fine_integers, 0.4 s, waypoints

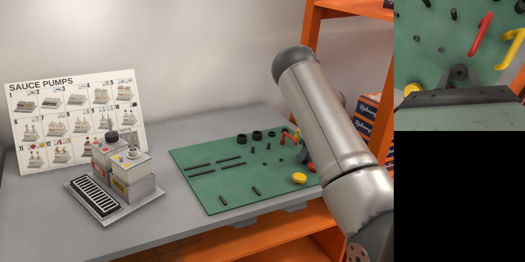R 586 -304 826, 23 13 -97, 50 -87 0, 40. Camera -176 382 1458, 81 -32 -48, -37 -93 -1
58573,-30396,82612,-29489,-7823,-3895,3963

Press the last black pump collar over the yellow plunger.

58586,-30308,85370,-29470,-7887,-3892,2859
